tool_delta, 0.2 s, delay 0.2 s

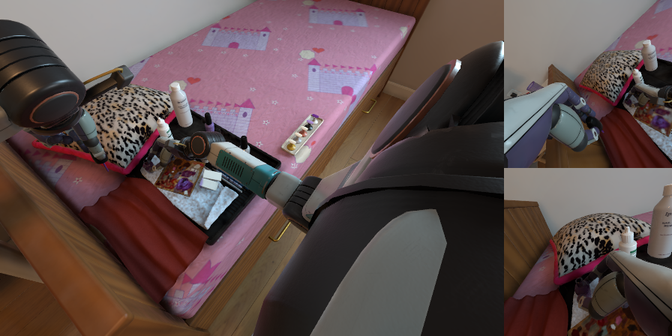R -304 577 436, -69 63 -36, -47 0 88, 4, tips 15 31 121, 16 67 123, 7 32 75, -8 29 68, -17 30 59. L -285 325 283, 0 100 0, 75 0 -66, 15, tips 15 -29 122, 23 -60 122, 6 -59 122, -8 -29 64, -17 -31 56. Camera 615, 0 81 59, 100 0 0

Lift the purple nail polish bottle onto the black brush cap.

R509500493500500500496t503521492i502478494m500501495r500501495l500501498 L500500500500500500485t500487496i499504499m500507497r500500499l501500500
